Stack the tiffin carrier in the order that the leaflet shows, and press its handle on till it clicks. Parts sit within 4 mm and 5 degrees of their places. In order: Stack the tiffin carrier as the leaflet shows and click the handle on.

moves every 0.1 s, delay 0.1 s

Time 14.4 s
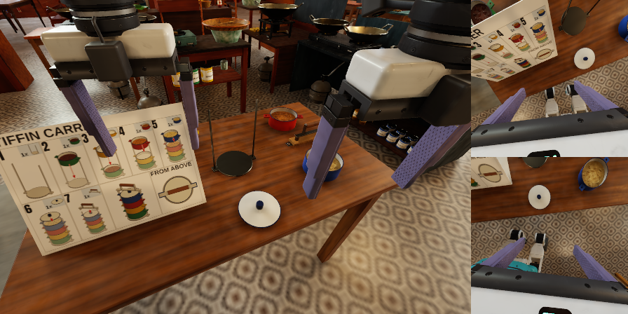C543 R542555294500600500599500513128e609522289 L464554314500600500599500513128e403504275

hold
R500498500 L500498500
R500492500e500492500 L500492500e500492500
R500484500e500483500 L500484500e500483500
R500477500e500478500 L500477500e500478500
R500474500e499477501 L500474500e501477500
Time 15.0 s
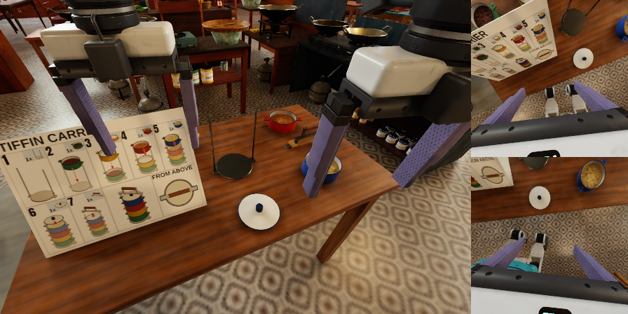C543 R542555294500600500599500513128e609523289 L464553314500600500599500513128e403505275

R500475500e499477500 L500475500e501477500
R500478500e500478500 L500478500e500478500
R500480500e500479500 L500479500e500479500
R500480500e500479500 L500480500e500479500
R500479500e500479500 L500479500e500479500
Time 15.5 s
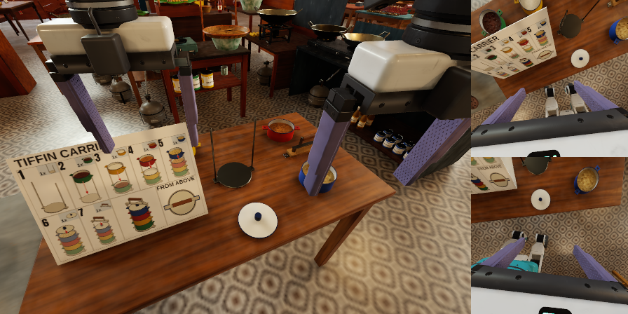C542 R542553294500600500599500513128e608522289 L464552314500600500599500513128e403505275

R500481500e501480500 L500482500e499480500
R500488500e502485499 L500488500e499484501
hold
hold
hold
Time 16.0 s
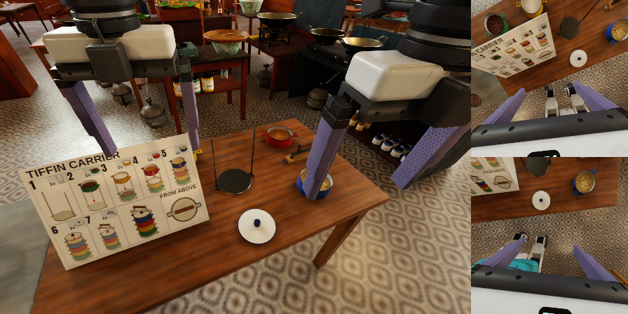C542 R542555294500600500599500513128e609522289 L464554314500600500599500513128e403504275

hold
hold
B500500499
B502500491
B506500479
L501500501 B510500466
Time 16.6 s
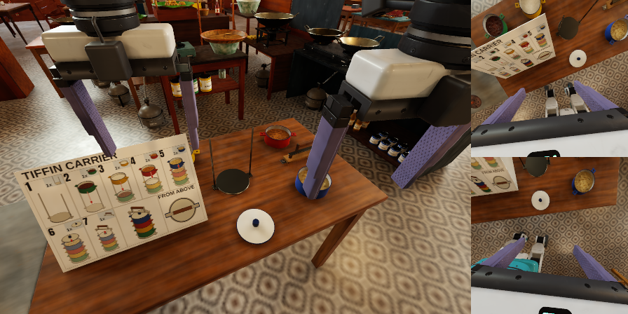C542 R542555294500600500599500513128e609522289 L464554314500600500599500513128e403504275

B513499455
R501500500 B516499445
L501500500 B519499437
L501500500 B520499431
B521499427
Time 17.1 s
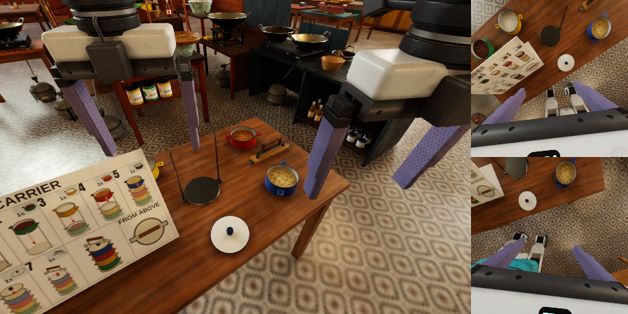C542 R542555294500600500599500513128e609522289 L465554314500600500599500513128e403504275

L501500500 B521499426
B520498427
B519498431
B518499437
B516499445
